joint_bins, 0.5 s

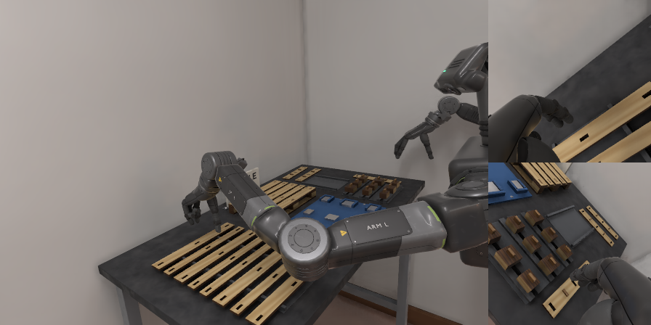R joints 113 110 -77 122 102 -76 -4, 339 -450 128, 0 0 -100, 95 30 0, 96, tips 15 -12 123, 21 106 124, 4 106 125, -13 107 122, -28 104 102. L joints 86 44 -47 68 58 -79 14, 682 366 93, -1 -1 -100, -100 0 1, 86, tips 15 5 124, 24 -95 126, 6 -99 125, -10 -40 66, -22 -39 60. Torso joints 170. Base. Camera 14 907 502, 65 -71 -27, -75 -66 -8

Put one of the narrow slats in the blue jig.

128 128 128 128 128 128 128 255 128 128 128 128 128 128 128 128 128 128 128 128 128 128 128 111 130 128 131 125 143 130 123 128 115 128 128 141 128 128 142 128 128 128 128 128 128 128 128 128 128 128
